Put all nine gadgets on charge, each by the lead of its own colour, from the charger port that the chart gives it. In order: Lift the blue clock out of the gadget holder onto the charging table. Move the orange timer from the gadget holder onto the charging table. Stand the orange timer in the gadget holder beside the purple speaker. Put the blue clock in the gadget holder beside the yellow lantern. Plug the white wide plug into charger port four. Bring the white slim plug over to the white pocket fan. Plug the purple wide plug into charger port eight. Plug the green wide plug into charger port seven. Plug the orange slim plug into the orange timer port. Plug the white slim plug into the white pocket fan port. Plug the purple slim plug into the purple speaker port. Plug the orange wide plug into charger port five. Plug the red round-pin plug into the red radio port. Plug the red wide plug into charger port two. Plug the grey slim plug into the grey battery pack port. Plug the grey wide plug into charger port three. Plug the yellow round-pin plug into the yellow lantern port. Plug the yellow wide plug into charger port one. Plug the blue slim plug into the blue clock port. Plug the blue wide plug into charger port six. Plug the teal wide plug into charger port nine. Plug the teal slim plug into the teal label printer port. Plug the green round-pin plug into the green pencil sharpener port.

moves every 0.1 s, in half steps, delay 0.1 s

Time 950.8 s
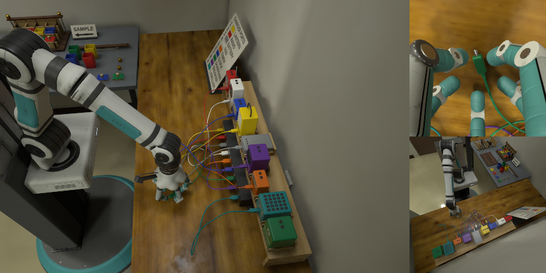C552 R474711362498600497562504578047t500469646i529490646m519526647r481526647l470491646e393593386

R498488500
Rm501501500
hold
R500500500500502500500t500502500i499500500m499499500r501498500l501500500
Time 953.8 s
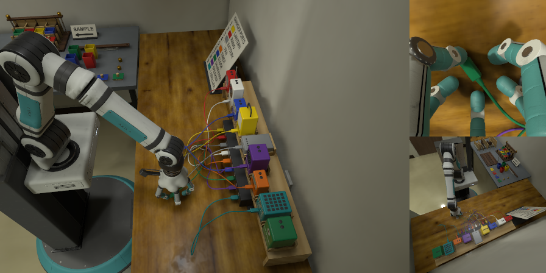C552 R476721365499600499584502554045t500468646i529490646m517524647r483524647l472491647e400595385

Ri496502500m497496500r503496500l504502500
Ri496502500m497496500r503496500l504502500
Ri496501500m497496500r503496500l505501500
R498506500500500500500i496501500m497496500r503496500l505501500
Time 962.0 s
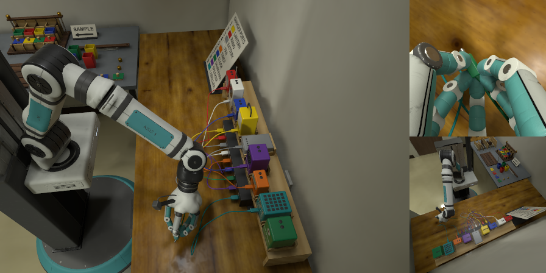C552 R484707324484583447523555580011t500475646i512496647m506506646r495506646l489495648e411601381

R515488476498494500500
R514490482
R508492488500498500500
R504496492
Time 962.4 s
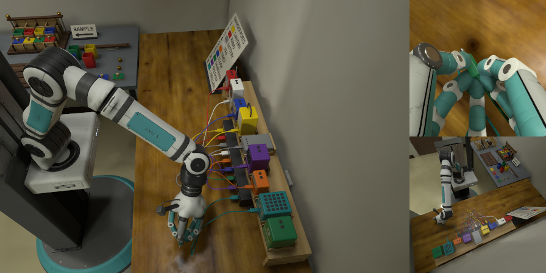C552 R487705320485583446521556580011t500475646i512496647m506506646r495506646l489495648e412602380

R500498496
hold
hold
hold
R502496496498498498500
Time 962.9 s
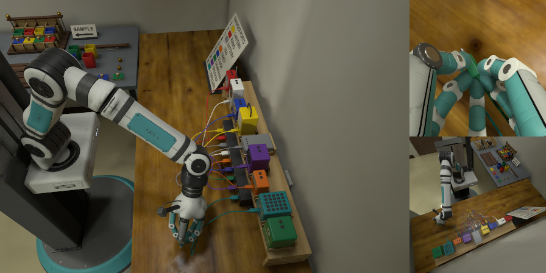C552 R487705320485583446521556580011t500475646i512496647m506506646r495506646l489495648e412602380

R506492490
R512490484500496500500
R516488480500494500500
R518486480500492500500
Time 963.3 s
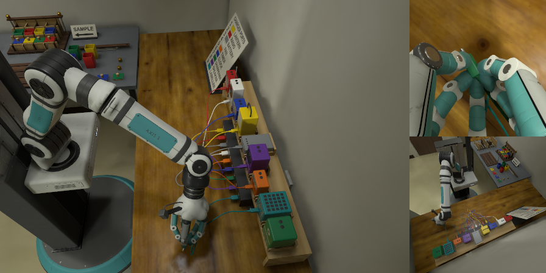C552 R491703317488583445518556581011t500475646i512496647m506506646r495506646l489495648e413602379

R516486480500490500500
R516486480498488500500
R516488480498488500500
R519488478498490500500
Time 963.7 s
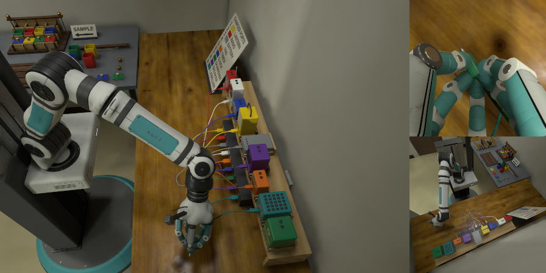C552 R495700313492582444511557582011t500475646i512496647m506506646r495506646l489495648e414603378

R519486478498492500500
R514488484
R508492488500498500500
R502496494500498500500
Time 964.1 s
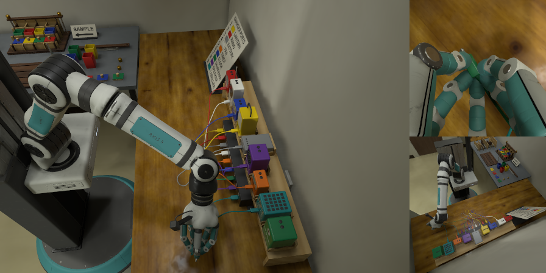C552 R498699310494582443508557582011t500475646i512496647m506506646r495506646l489495648e415604376

hold
hold
hold
R502496496
R506494492498498498500
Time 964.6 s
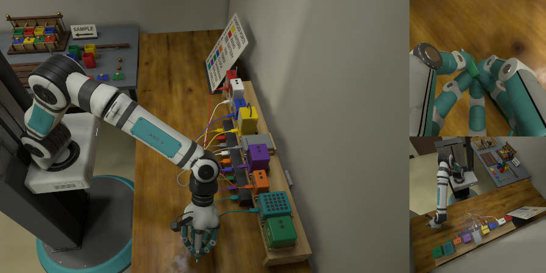C552 R498698310494582443508557582011t500475646i512496647m506506646r495506646l489495648e415604376

R510494490498494498500
R512492488500492500500
R512490486500490500500
R512490488498490500500
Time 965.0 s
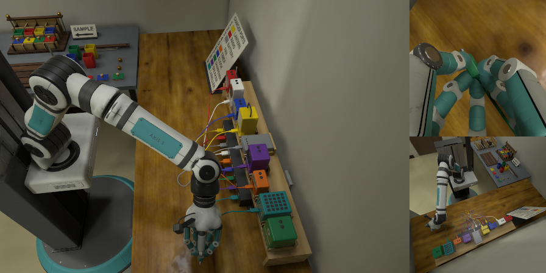C552 R501697307497582442504558582011t500475646i512496647m506506646r495506646l489495648e416604375

R514490488498492500500
R514492488498492500500
R510492488500494500500
R506494490500496500500
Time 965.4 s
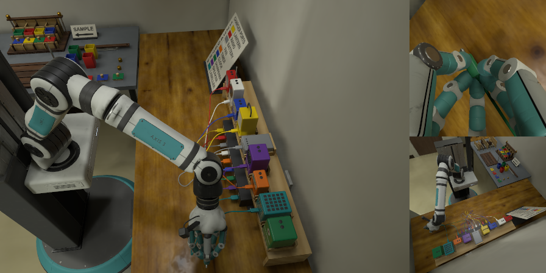C552 R505696305501581441499559581011t500475646i512496647m506506646r495506646l489495648e416605375

R502496494
hold
hold
hold
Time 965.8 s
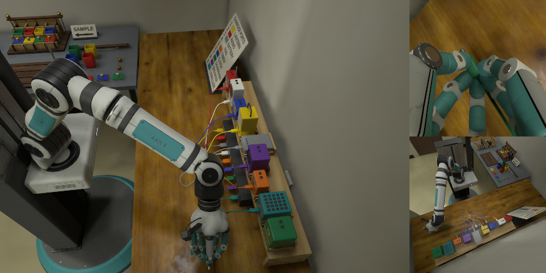C552 R505695304501581441498559581011t500475646i512496647m506506646r495506646l489495648e417605375

hold
R502496502494494498500
R506494506488486496500
R510494510484476494500
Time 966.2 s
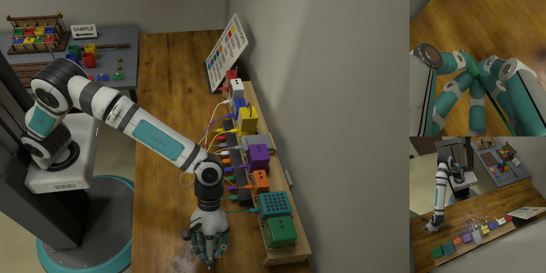C552 R506695305504579439496561579011t500475646i512496647m506506646r495506646l489495648e415604376

R512496510480468493500
R510494510480464491500
R510496510482464492500
R510496508486462492500
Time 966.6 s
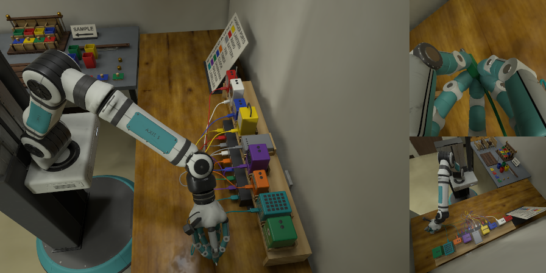C552 R510694307526568432480573565011t500475646i512496647m506506646r495506646l489495648e410600379

R510498506488460492500
R510498504492460492500
R510498506496460494500
R510498504498460496500
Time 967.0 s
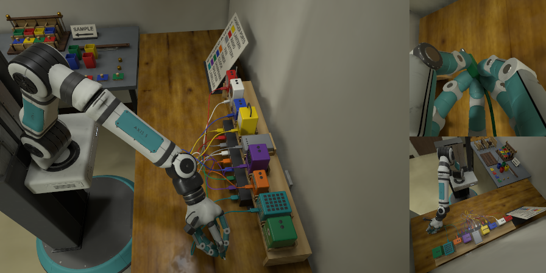C552 R513693309549562439466578552011t500475646i512496647m506506646r495506646l489495648e404598379

R510498504500458498500
R512498504502458500500
R512498502502458502500
R512498502502460504500
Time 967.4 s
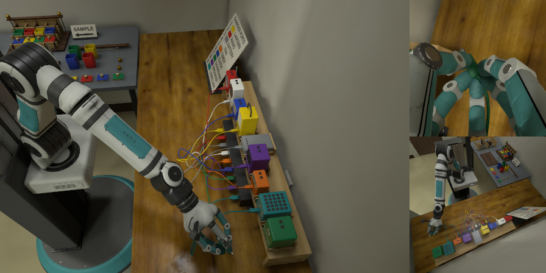C552 R516694311564562455453578541011t500475646i512496647m506506646r495506646l489495648e401597376

R514498500502460502500
R516496500502458502500
R516496500502458502500
R514498502502458506500
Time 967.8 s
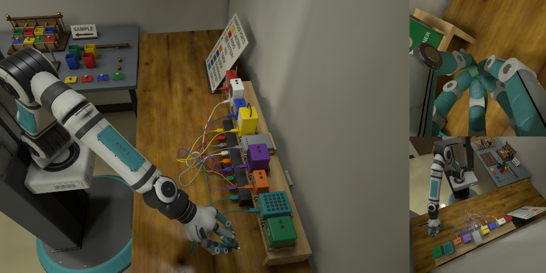C552 R520694312572565477440576526011t500475646i512496647m506506646r495506646l489495648e402598371

R516496502500460508500
R518498500500462512500
R520498503500462516500
R522500503496464518500
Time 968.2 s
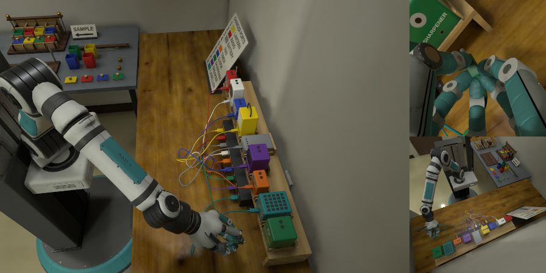C552 R524694314569572501428569504011t500475646i512496647m506506646r495506646l489495648e407602366

R524500505494468518500
R522498507496478514500
R516498504
R508498502500498500500
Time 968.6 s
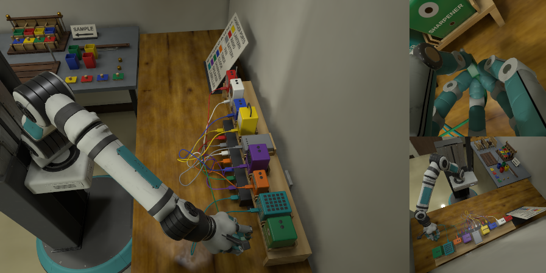C552 R528695315561579510422561489011t500475646i512496647m506506646r495505646l489495648e412607363

hold
hold
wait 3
R500496502
hold
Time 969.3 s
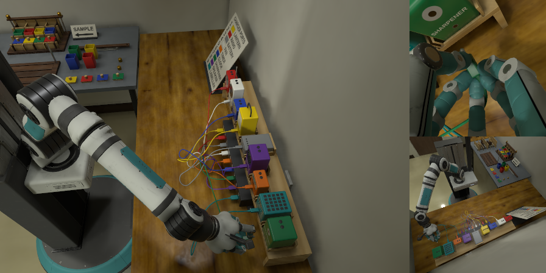C552 R529695316561579510422562489011t500475646i512496647m506506646r495505646l489495648e413607363

hold
hold
R510502500
R522508501500500498500
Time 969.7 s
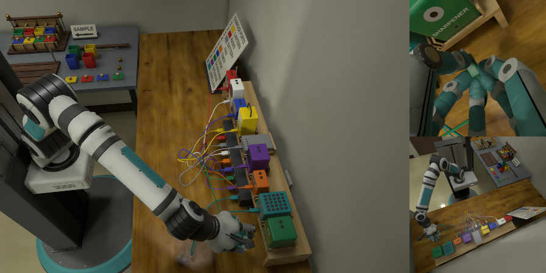C552 R530695316561579510422562489011t500475646i512496647m506506646r495505646l489495648e413607362

R528512501
R526512501500500498500
R516506500
R504500500
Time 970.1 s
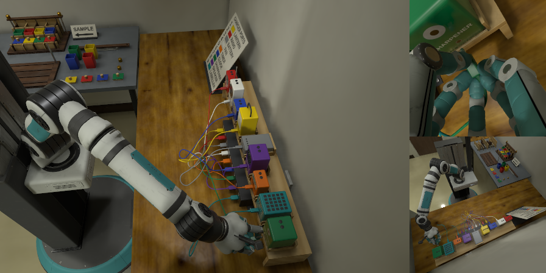C552 R535698316562578510423562490011t500475646i512496647m506506646r495505646l489495648e417611361

hold
hold
hold
R504500500500498498500
R510504502
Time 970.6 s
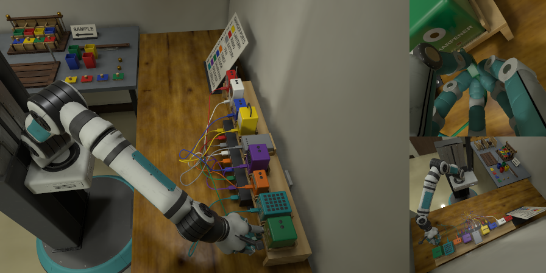C552 R536698316562578510423563489011t500475646i512496647m506506646r495505646l489495648e418611361

R508506502
R504504502498498500500
R502502502
R500502502
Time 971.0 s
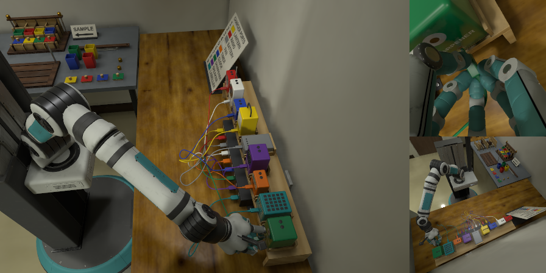C552 R537699316562578510423563488011t500475646i512496647m506506646r495505646l489495648e419612361

R500502502
R500502502
R500502502
R500500502
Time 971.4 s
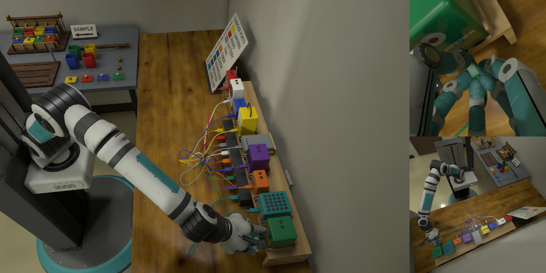C552 R537700317562578510423563488011t500475646i512496647m506506646r495505646l489495648e419612361

R502498502
R502496502
R502496500
R504494500
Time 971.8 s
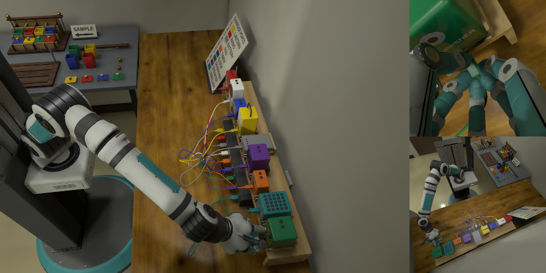C552 R538701317562578510423563488011t500475646i512496647m506506646r495505646l489495648e419612361

hold
hold
R502498502502500492500
R500500502502500486500
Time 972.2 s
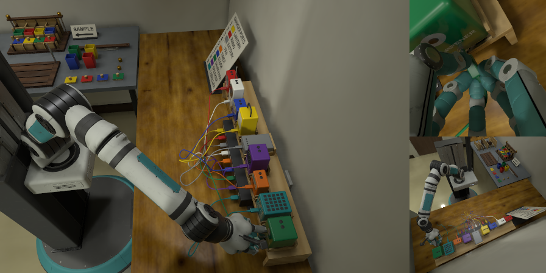C552 R538700317562577511423563488011t500476646i512497647m505507647r494506646l489497648e419612360

R500500500500500486500
R502500500500500486500
R502500500502500488500
R504498500500500492500
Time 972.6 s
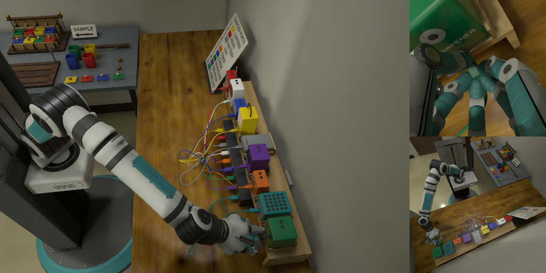C552 R538701317570571511430571489011t500476646i512497647m505507647r494506646l489497648e418612360

R506496502
R508496502
hold
hold
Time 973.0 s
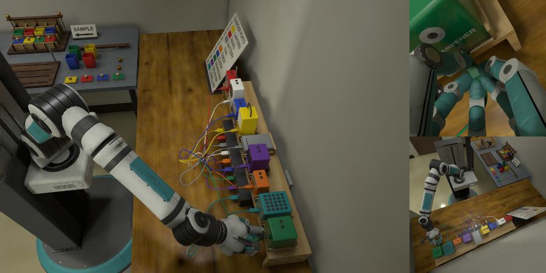C552 R538702317571570511431572489011t500476646i512497647m505507647r494506646l489498648e418612360

hold
R502494500
R498494500
R496494500500500500500
R496496500500500504500
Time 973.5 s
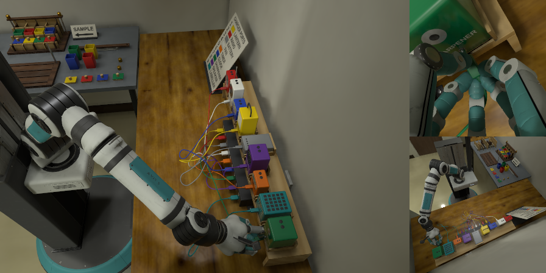C552 R538701317571569511432572489011t500475646i512497647m505507647r494505646l489497648e418611360

R496494498
R496494498500500502500
hold
R498496500
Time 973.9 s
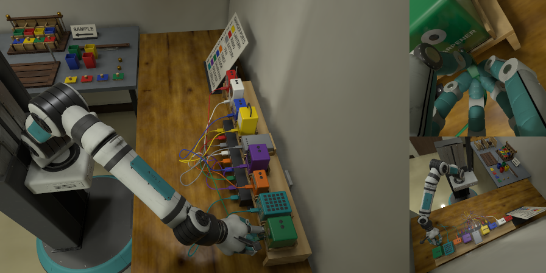C552 R538700317570571511430571489011t500475646i512497647m505506647r494505645l489496648e418611360

hold
hold
R500498500
R502498500
R502498500
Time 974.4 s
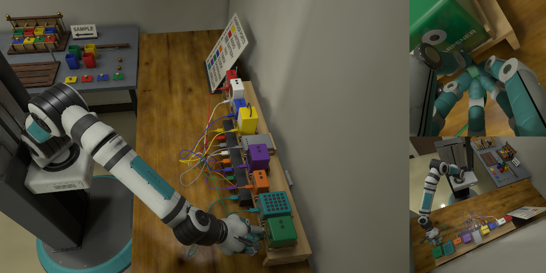C552 R538701317570571511430570489011t500475646i512497647m505506646r494505645l489497648e418611360

R502496500
R504496500
hold
R502494500
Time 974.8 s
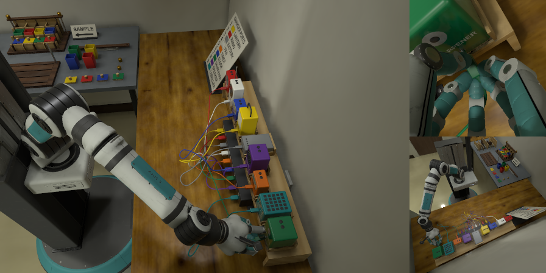C552 R538700317569571511430570489011t500475646i512497647m505506647r494505645l489497648e418612360

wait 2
R504494500
R504492500
R504490500
R506490500
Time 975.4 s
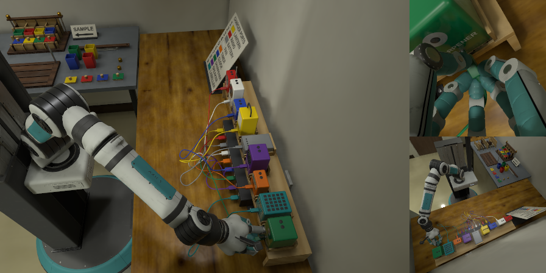C552 R539700317569571511429570489011t500476646i512497647m505506647r494505646l489497648e418612360

R506488500
R506488500
R506486500
R508488500
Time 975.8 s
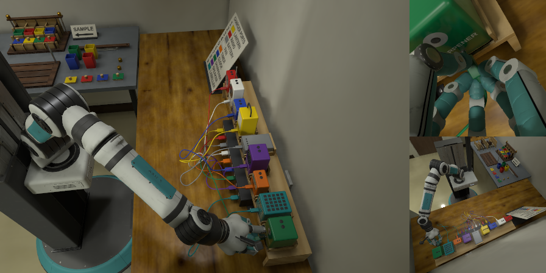C552 R539700317569571511429570489011t500476646i512498647m505507647r494506646l489498648e418612360

hold
R508492502
hold
hold
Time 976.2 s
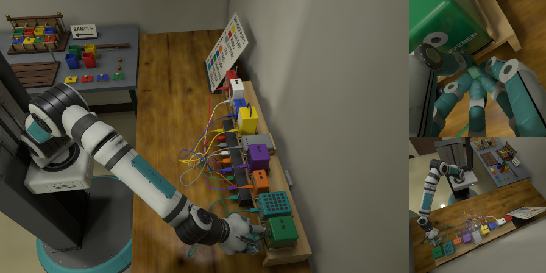C552 R539699317569571511429570489012t500476646i512498647m505507647r494506646l489498648e418612360

hold
R506492500498500500500t500506497i485503492m492488492r509489493l517504491
R504492500498500504500i486503492m493489492r509490493l516504491
R504494502500500508500t500505498i487503493m493490493r508490494l515503492
R504494502500500510500r508491494
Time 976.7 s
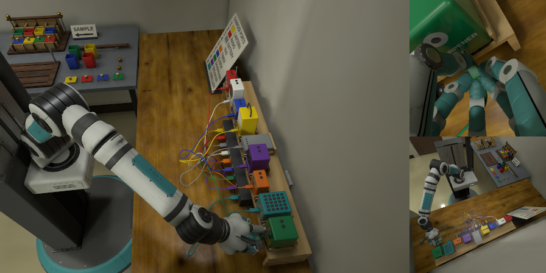C552 R539699317567574511427568489012t500476646i512498647m505508647r494507646l489498648e419612361

R504492502498498510500i487502493
R506492500498500510500
R506492500498500508500i487503493
R506494500498500506500m493490494l515504492
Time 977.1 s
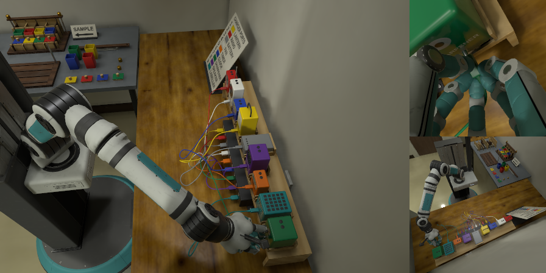C552 R539699317561579510422561488009t500480644i512497647m505507647r494506646l489497648e420613361

R508494502
hold
R508496500
R508496500
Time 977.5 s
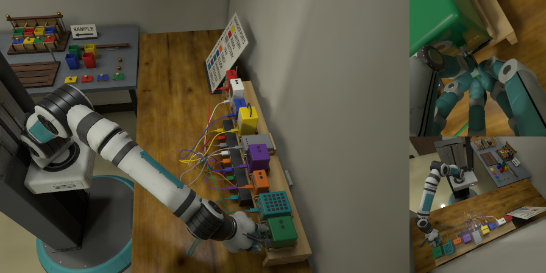C552 R539698317559580510420559488008t500481644i512497648m505507647r494506647l489497649e421613361

hold
hold
R506496500500500494500t500503499i484504491m491487491r510488492l518505489
R506496500500500488500i483504490m490487490r511488491l519505489
R506494502500500486500t500503499m490486490l520505488
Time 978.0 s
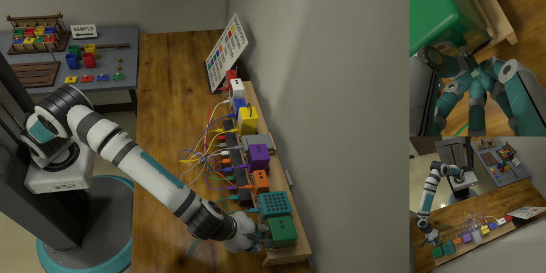C552 R539699317561578510423562488007t500483643i512497648m505507647r494506647l489497649e420613361

R508494502502500486500i482505490r511488490l520506488
R510494502502500488500r511487491l520506489
R510494500500500488500l521506489
R512494502500500490500t500501499l521506489
